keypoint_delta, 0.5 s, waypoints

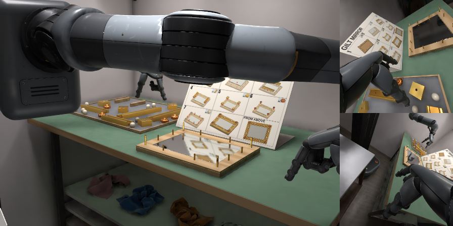R 293 289 590, -2 100 0, -62 -1 78, 71, tips 17 -13 122, 29 105 124, 6 43 75, -13 40 67. L -70 263 1313, 0 100 -1, -98 0 21, 69, tips 17 13 122, 29 -102 125, 6 -43 75, -13 -40 67. Base. Camera 393, 0 25 97, 100 -1 0

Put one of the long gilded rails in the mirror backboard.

R500500500497501504503501497t500500500i500500500m500500500r500500500 L488501527525500519490498514t500488502i499512499m500500500r500500501 B500500500
